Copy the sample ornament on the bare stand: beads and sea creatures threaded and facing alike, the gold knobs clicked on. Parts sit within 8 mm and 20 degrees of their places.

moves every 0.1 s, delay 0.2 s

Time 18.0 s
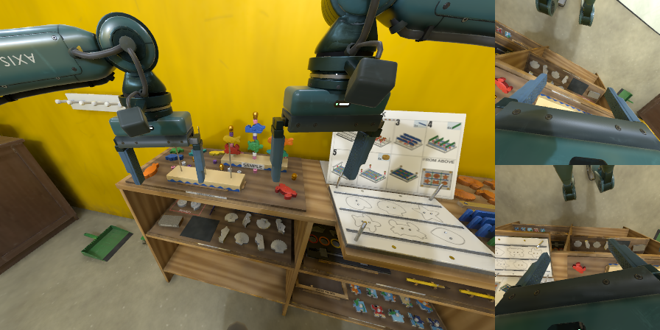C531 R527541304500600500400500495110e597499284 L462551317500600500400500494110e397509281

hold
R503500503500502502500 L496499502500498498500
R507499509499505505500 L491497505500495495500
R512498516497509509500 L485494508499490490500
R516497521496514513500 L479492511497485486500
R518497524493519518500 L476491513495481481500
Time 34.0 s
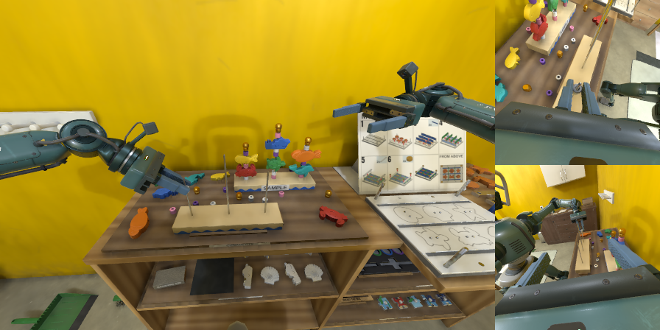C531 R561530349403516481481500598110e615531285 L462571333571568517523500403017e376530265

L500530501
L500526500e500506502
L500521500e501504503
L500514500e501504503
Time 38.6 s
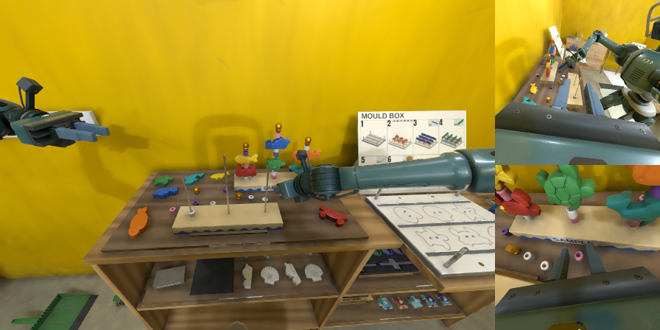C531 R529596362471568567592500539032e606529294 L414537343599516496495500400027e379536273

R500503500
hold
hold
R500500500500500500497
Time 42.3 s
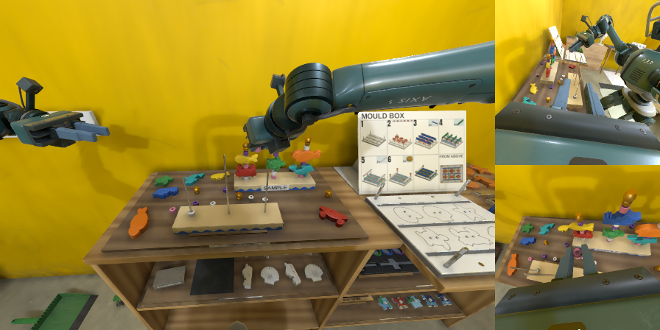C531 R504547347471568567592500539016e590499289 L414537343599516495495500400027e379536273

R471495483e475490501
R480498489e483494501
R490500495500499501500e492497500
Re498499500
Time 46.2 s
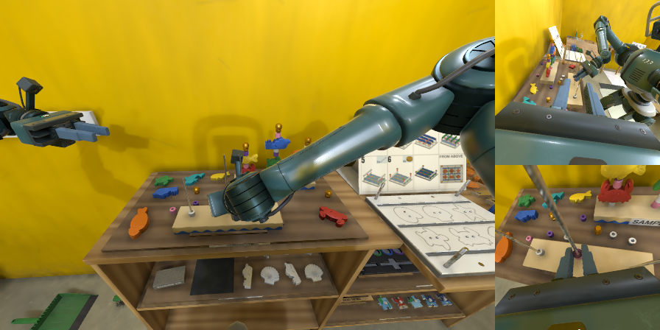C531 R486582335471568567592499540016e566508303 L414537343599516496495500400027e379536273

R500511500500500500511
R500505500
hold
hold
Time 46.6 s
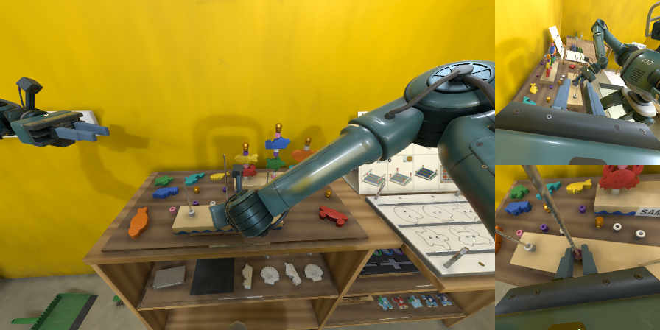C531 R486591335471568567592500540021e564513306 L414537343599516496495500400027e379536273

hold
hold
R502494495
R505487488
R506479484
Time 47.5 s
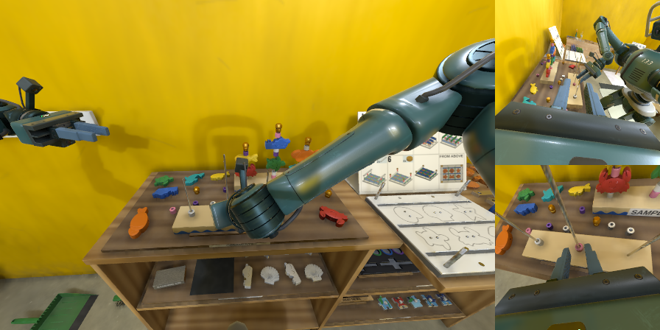C531 R489581328470568567592501540027e568507303 L414537343599515495495500400027e379536273

R504448489500500499500
R511452501499496498500
R518459514498492498500
R525473529496485498500e550514488
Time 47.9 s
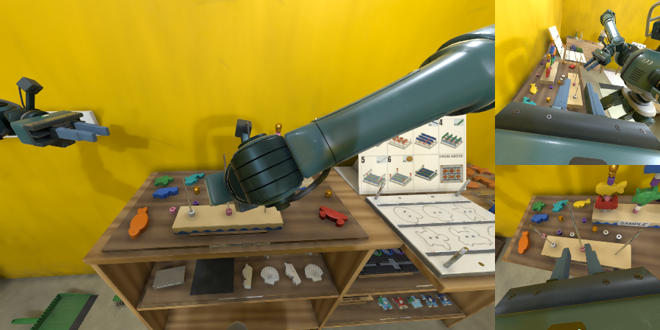C531 R490560323471568567591499541027e574496293 L414537343599515495495500400027e379536273

R528487538496479497500e549526494
R530497542496476497500
R529502540497474497500
R525508537498471498500e524547511
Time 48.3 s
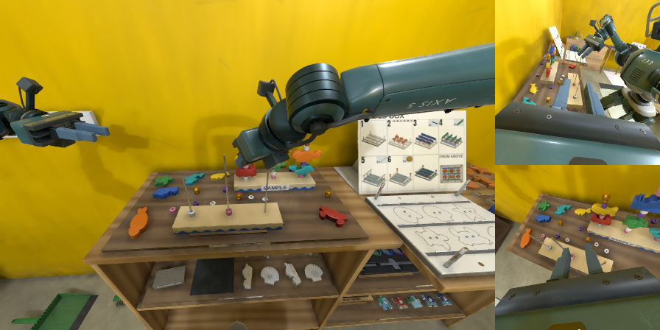C531 R500551336459573555579499561027e593500288 L414537343599516496496500400027e379536273

R522515533499468499500e517557517
R519528526499467501500e509556517
R514539517500466503500
R506548507502469504500
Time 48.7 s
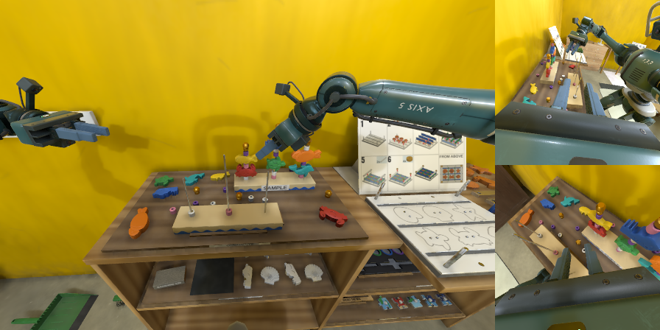C531 R511555351442575531548501588027e604520292 L414537343599516496496500400027e379536273

R501552501502473504500
R499550498502479504500
R499544498502484504500
R499534498501490503500
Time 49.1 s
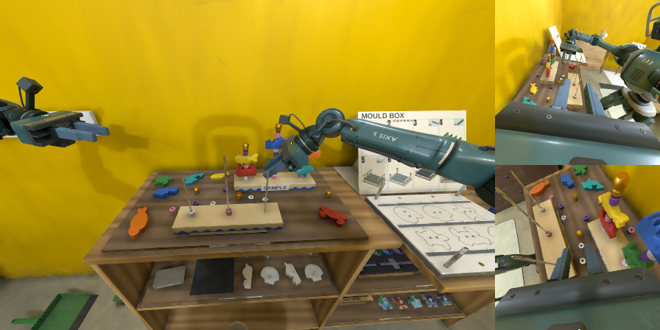C531 R513575354430571504508502600027e604539297 L414537343599516496496500400027e379536273

R499523498501494501500
R500512499501497500500
R500505500
hold
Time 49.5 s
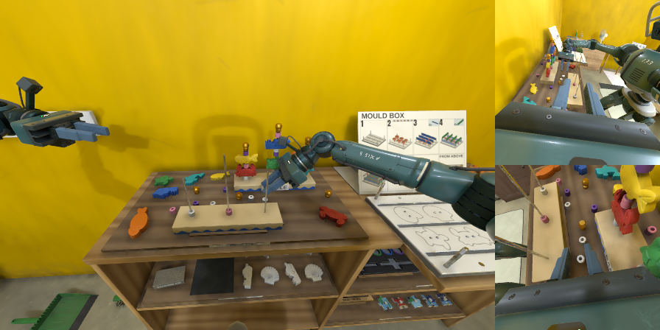C531 R513587353427568496495500600027e602549299 L414537343599516496495500400027e379536273

hold
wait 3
R500507499
R501515499
R501520499
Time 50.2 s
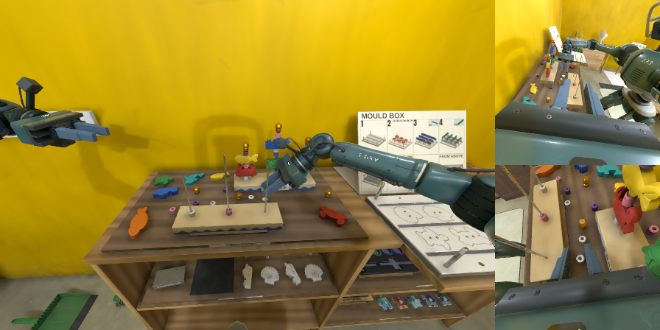C531 R513588353427568496494500600027e602549299 L414537343599516495495500400027e379536273

R501520500500500501500
R500517500
R500512500
R500506500
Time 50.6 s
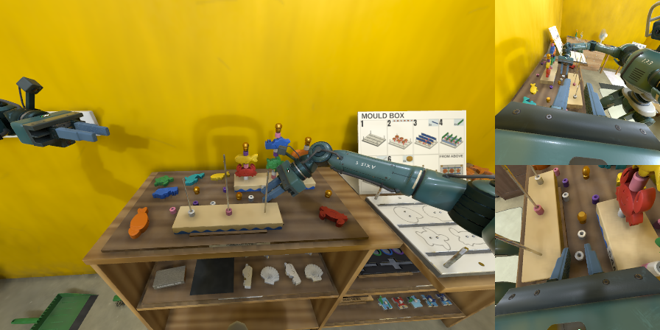C531 R513594352427568496494500600027e602553299 L414537343599516495495500400027e379536273

R500503500
hold
hold
R500500500500500500497
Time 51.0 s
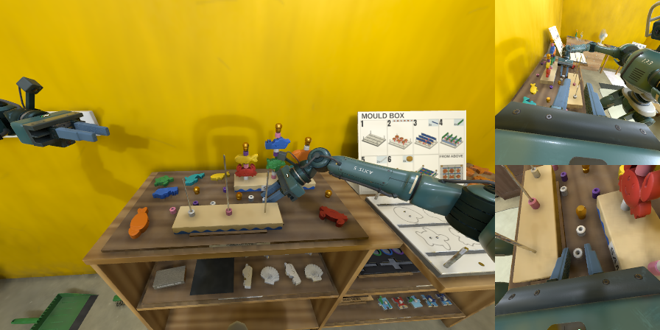C531 R513598352427568496494500600027e602555299 L414537343599516495495500400027e379536273

hold
R500500500500500500497
hold
R500500500500500500497
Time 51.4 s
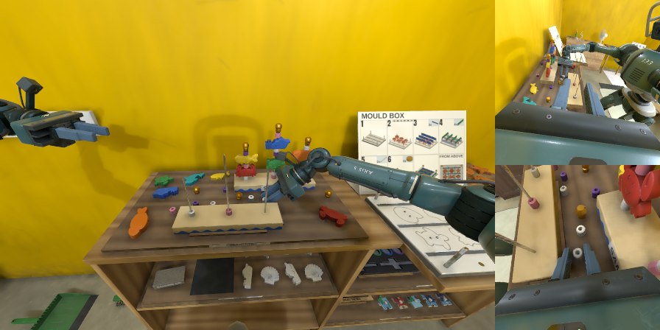C531 R513598352427568496494500600024e602555299 L414537343599516496495500400027e379536273

hold
R500500500500500500497
hold
R500500500500500500497
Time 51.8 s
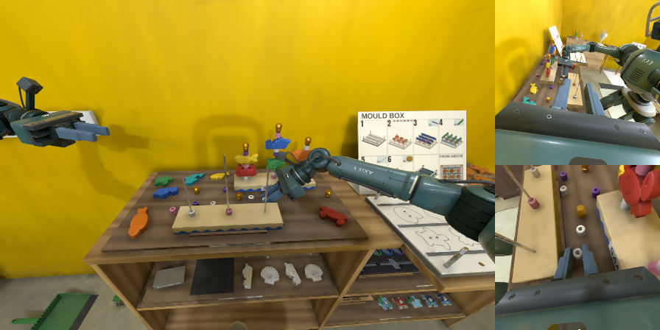C531 R513599352427568496494500600019e602555299 L414537343599516496495500400027e379536273

hold
R500500500500500500497
R500500500500500500497
R500500500500500500497
R500500500500500500497
hold
R500498500
R500492500e500493501
R500483500
R500473500500502499500
R499465501500506498500
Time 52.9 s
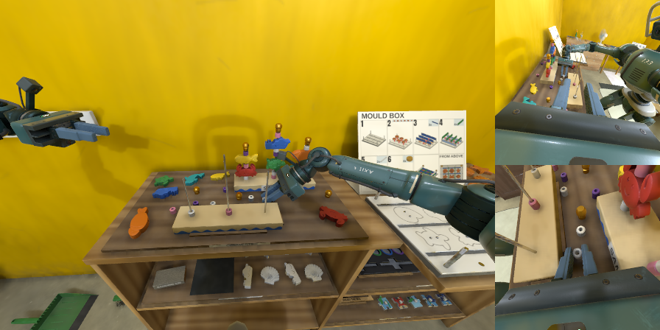C531 R513597352427568496494500600017e602554299 L414537343599516495495500400027e379536273

R496457501500511498500
R490454499499514498497
R481455497499517498500
R474459495500519498500e493463501
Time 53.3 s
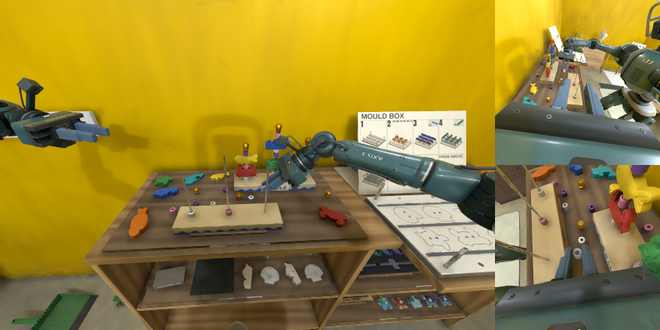C531 R513584353428569502503500600017e604546298 L414537343599516495495500400027e379536273

R470460493500521498500
R469461493500522499500
R468461493500522500500
R468461493501521501500
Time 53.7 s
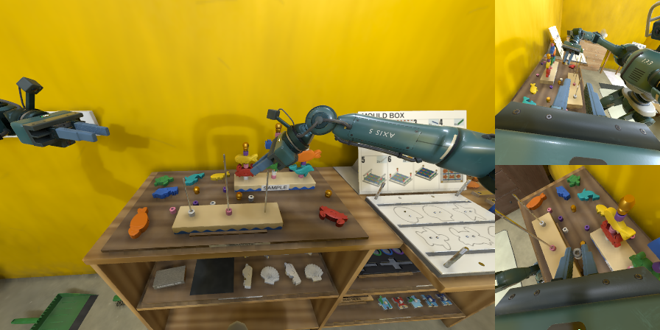C531 R503565351433572520529500596017e601531298 L414537343599516495495500400027e379536273

R469461491501521502500
R472464488501520503500
R480472481501517503500
R488482476501513502500
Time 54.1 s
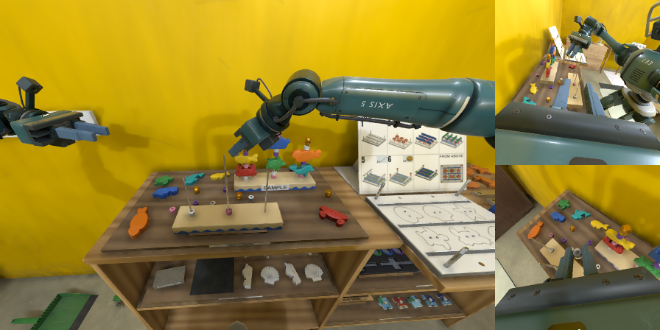C531 R490549348442571540556499583017e591513298 L414537343599516495495500400027e379536273

R495492478501509502500
R499497483
R500500491500502500500
hold
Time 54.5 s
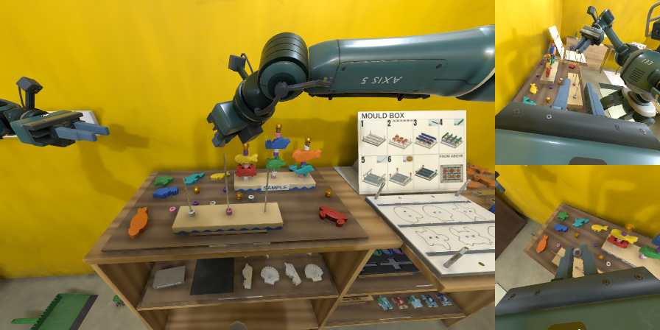C531 R484541340449569551570500571017e585502295 L414537343599516495495500400027e379536273

hold
hold
hold
hold
